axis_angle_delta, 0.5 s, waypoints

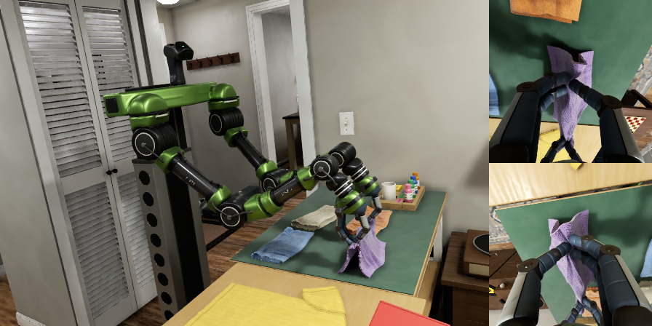R 733 -109 927, 1 1 -100, -100 5 -1, 0, tips 0 -8 144, 12 6 146, -12 6 147. L 728 63 924, 0 0 -100, 100 3 0, 0, tips 0 6 143, 12 -10 146, -12 -10 146. Base. Camera 1072 -1150 1437, -54 81 -22, 84 53 -12

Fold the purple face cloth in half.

right position: -1.7 0.1 3.5; rotation: -0.42 0.87 -0.24 0.2; gripper: 0.0; thumb: 0.0 2.0 -1.1; index: 0.0 -1.6 -0.8; middle: 0.0 -1.8 -0.9
left position: -1.8 0.1 3.5; rotation: 0.42 0.90 -0.11 0.1; thumb: 0.0 -1.6 -0.8; index: 0.0 1.4 -0.7; middle: 0.0 1.5 -0.7
base: 0.0 0.0 0.0
